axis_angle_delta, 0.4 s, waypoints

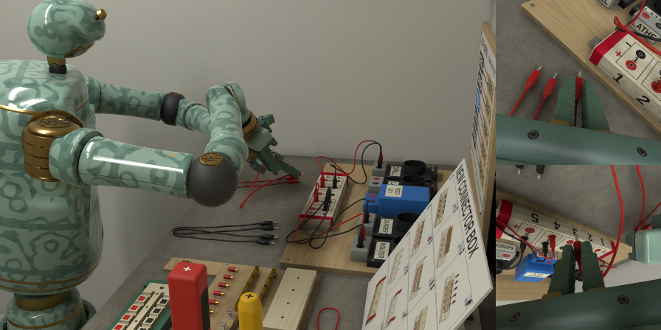R 557 -98 130, 54 19 -82, -34 94 -1, 9. L 658 58 48, 81 5 -59, 8 -100 3, 9. Base. Camera 192 -1384 625, 22 91 -34, 97 -24 -3

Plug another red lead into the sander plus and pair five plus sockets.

right position: 4.4 -3.4 1.2; rotation: -0.07 0.06 -1.00 6.1; gripper: 0.0
left position: -0.3 -3.1 6.6; rotation: -0.88 0.26 0.40 28.1; gripper: 0.0
base: 0.0 0.0 0.0
